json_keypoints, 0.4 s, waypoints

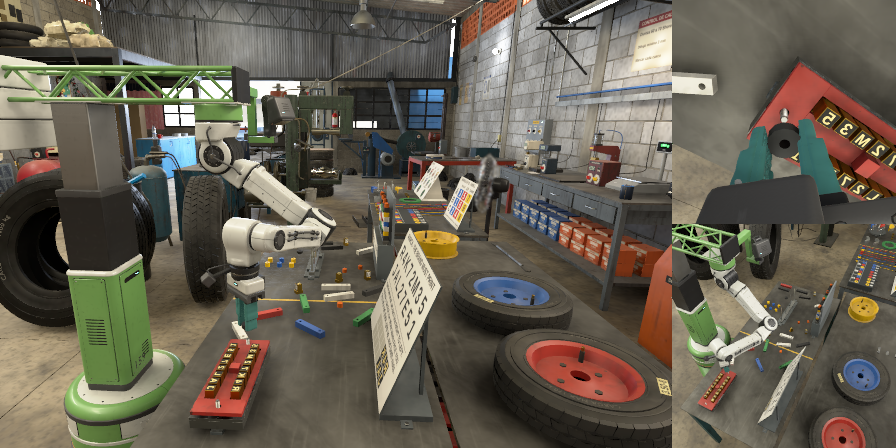R 490 -358 108, 0 0 -100, 71 -70 0, 25. Base. Camera 749 -1230 588, -5 97 -25, 100 5 1
{"arm": {"points": [490.6, -357.9, 228.0, 474.4, -341.9, 108.1, 506.6, -373.6, 108.0]}, "base": [0.0, 0.0, 0.000]}

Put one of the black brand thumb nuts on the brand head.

{"arm": {"points": [489.1, -357.5, 203.3, 482.7, -350.9, 83.3, 497.2, -364.7, 83.4]}, "base": [0.1, 0.1, 0.000]}
